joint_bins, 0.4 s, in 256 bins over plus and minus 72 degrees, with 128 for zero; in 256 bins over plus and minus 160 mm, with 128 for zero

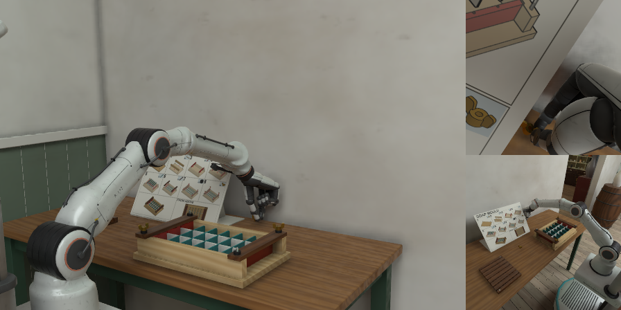R joints -1 50 57 -22 37 8, 920 7 35, 9 -2 -100, 98 -15 9, 0, tips 22 56 176, 23 75 178, 9 61 100, -14 57 89, -30 56 80. Torso joints 400. Base. Camera -618 -958 558, 81 57 -16, 57 -82 -2

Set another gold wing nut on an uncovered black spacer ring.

128 127 125 128 133 125 1 128 129 127 128 128 128 128 128 125 128 129 125 128 129 126 128 128 128 128
